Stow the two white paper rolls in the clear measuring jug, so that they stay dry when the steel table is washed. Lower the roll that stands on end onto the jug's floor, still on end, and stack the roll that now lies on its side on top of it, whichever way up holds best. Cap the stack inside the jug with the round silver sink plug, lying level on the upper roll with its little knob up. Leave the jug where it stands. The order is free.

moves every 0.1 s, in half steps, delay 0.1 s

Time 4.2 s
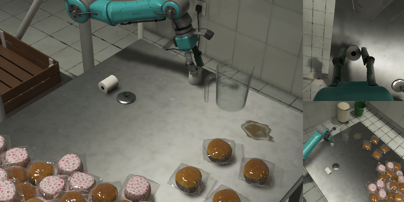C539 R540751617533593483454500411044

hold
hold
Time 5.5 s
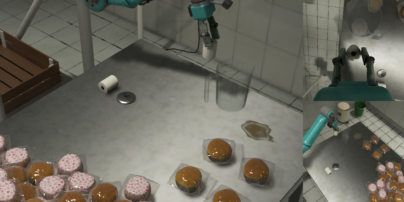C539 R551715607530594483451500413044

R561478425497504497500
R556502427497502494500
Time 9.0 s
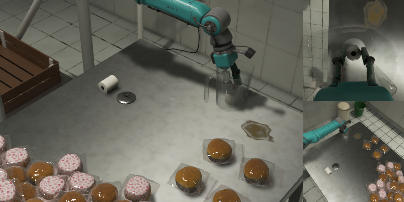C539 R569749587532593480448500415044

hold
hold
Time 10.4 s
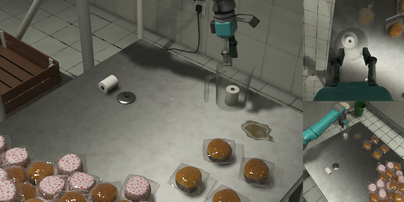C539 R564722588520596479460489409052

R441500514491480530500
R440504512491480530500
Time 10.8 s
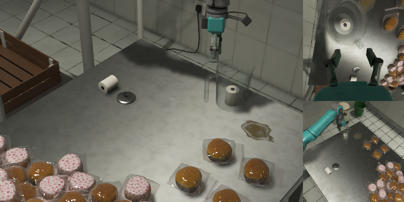C539 R552722590502597475479475405072

R435518514491482530500
R434522513491480530500
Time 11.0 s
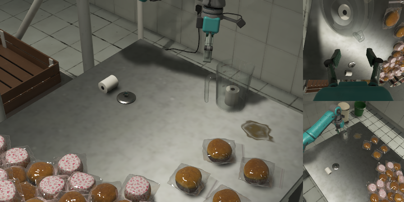C539 R544723592490595471491470405072

R433524514493480531500
R433526514491482533500
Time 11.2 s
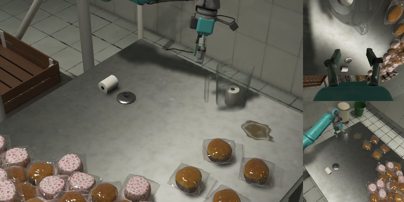C539 R537726593483593467502467406072

R433526514490482532500
R431526516491482530500
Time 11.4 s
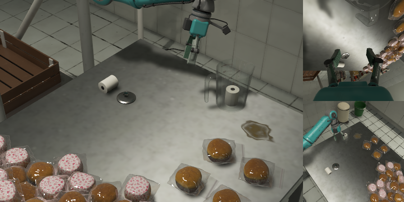C539 R530729595474589462513465407072

R431528516493482531500
R430530517493482531500
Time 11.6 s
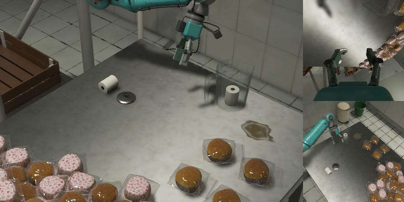C539 R522732597468585457524464410072

R430530517493482531500
R429528519491482533500
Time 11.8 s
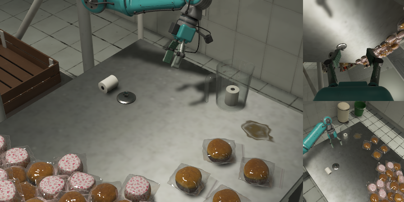C539 R515735598461579453534465413072

R430526520491482533500
R429526521494484533500
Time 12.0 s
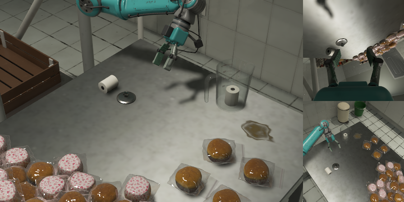C539 R507739600456573448545467417072

R427524523494484533500
R427522526494484533500
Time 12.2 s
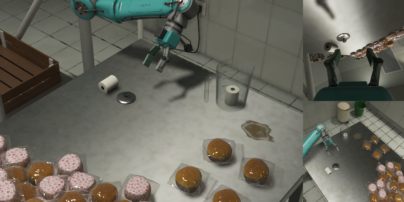C539 R499742602451566443554471421072

R426522527496486534500
R426520527496488534500
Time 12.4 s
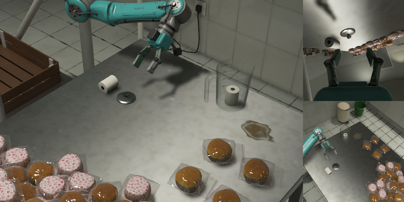C539 R491744605447558438562477425072

R429518530497490533500
R432518530497490533500
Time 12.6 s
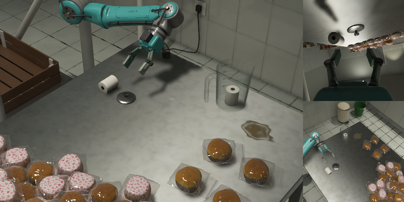C539 R483747608443550435568484429072

R442514525498492528500
R458508519498494520500
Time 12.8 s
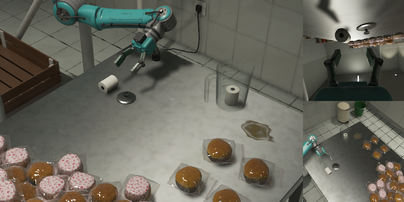C539 R475749612440543432573493432072

R475504512499498513500
hold
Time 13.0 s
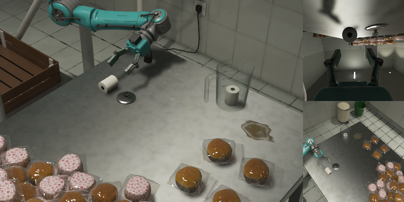C539 R470750614439537430575498434072

hold
R497498500
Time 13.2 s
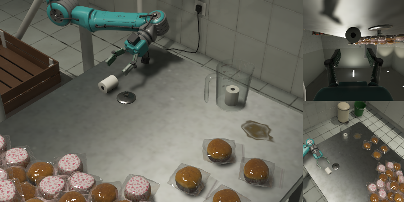C539 R469751614438536430575500434072

hold
hold
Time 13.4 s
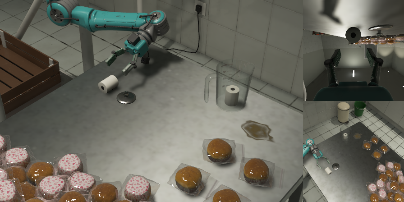C539 R469751614438536430575500434072

hold
R500500500
hold
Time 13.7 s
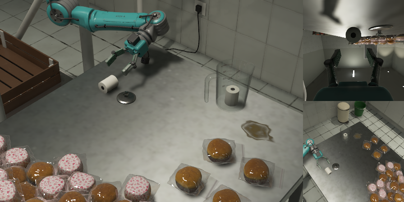C539 R469751614438536430575500434072

hold
hold
R494512495500498500490
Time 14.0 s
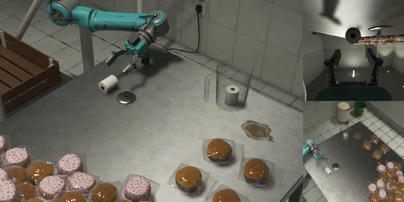C539 R469751614438536430575500434072

R490526491
R487534488
